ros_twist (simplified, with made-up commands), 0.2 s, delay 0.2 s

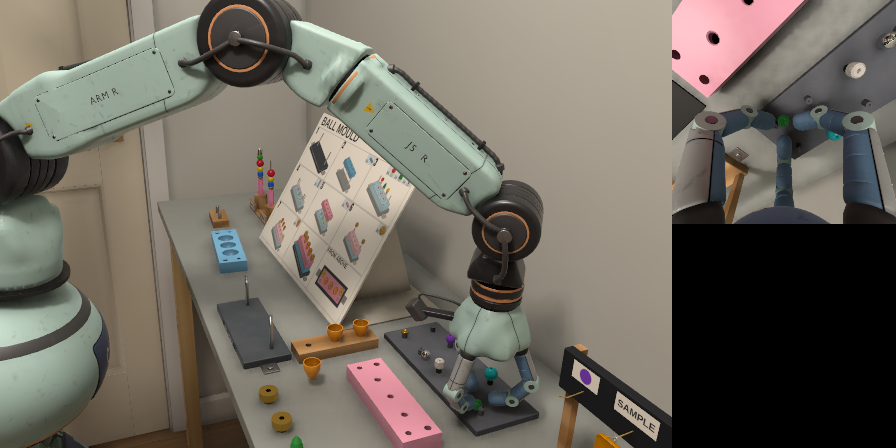R 497 -341 23, 0 7 -100, 93 36 2, 23, tips 0 -19 132, 17 10 133, -17 10 132. Base. Camera 82 -896 514, 34 87 -35, 93 -36 1

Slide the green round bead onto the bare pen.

twist: {linear: {x: 0.000, y: 0.000, z: -0.018}, angular: {x: 0.00, y: 0.00, z: 0.00}}
gripper: {position: 0.014}
thumb: {thumb_x: 0.000, thumb_y: 0.025, thumb_z: 0.000}
index: {index_x: -0.020, index_y: -0.016, index_z: 0.002}
middle: {middle_x: 0.021, middle_y: -0.011, middle_z: -0.001}
cmd_vel: {linear: {x: 0.000, y: 0.000}, angular: {z: 0.00}}
